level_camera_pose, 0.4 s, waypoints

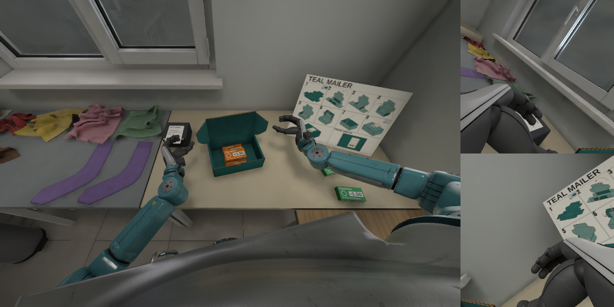R 212 475 485, -78 24 58, 59 -1 81, 46, tips 15 16 124, 22 76 125, 4 79 125. L -184 474 384, 40 24 88, 91 2 -42, 53, tips 15 -11 125, 21 -80 126, 4 -79 125. Base. Head -13 56. Camera 644, 0 83 56, 100 0 0
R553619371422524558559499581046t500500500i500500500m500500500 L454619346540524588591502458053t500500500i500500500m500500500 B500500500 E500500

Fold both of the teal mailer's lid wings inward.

R551619376426524563564498577038t500504500i500497500m500494500 L454618351534523591594502465036t500492499i500508500m500507499
